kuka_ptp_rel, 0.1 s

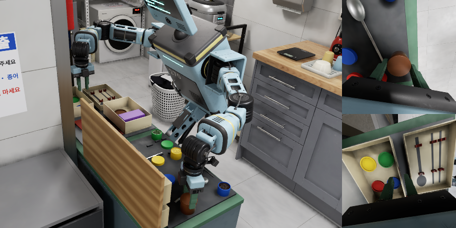R joints 129 47 -96 98 94 -89 -39, 544 -259 104, -1 0 -100, -100 1 1, 28. L joints 124 62 -98 51 95 -85 147, 552 627 62, 0 0 -100, 36 93 0, 60. Torso joints 322. Base. Camera 1186 1276 903, -54 -68 -49, -80 59 8

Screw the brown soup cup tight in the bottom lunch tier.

R: PTP_REL {A1 -0.01, A2 -0.10, A3 -0.01, A4 -0.11, A5 0.00, A6 -0.02, A7 -0.01}
L: PTP_REL {A1 -0.77, A2 -0.11, A3 0.76, A4 -0.30, A5 -0.25, A6 0.17, A7 -9.41}
L: GRIP(50.1)
